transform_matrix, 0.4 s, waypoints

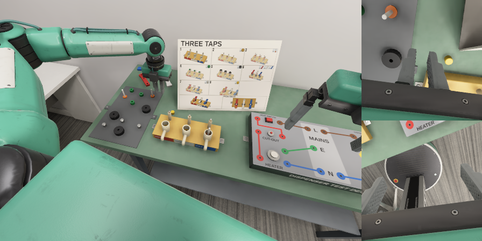R 395 -155 288, 0 0 -100, 0 -100 0, 110. L 558 344 90, -1 -1 -100, 18 -98 0, 17. Base. Head 25 52. Camera 123 33 545, 55 26 -79, 43 -90 0
right matrix: 1.000 -0.001 -0.002 0.395 -0.001 -1.000 0.000 -0.155 -0.002 0.000 -1.000 0.288; gripper: 0.110
left matrix: 0.983 0.182 -0.006 0.558 0.182 -0.983 -0.006 0.344 -0.007 0.005 -1.000 0.090; gripper: 0.017
base: 0.000 0.000 0.000
head: 0.441 0.908

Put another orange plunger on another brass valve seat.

right matrix: 1.000 -0.001 -0.001 0.395 -0.001 -1.000 0.000 -0.155 -0.001 0.000 -1.000 0.288
left matrix: 0.983 0.183 -0.003 0.586 0.183 -0.983 -0.001 0.413 -0.003 0.000 -1.000 0.074
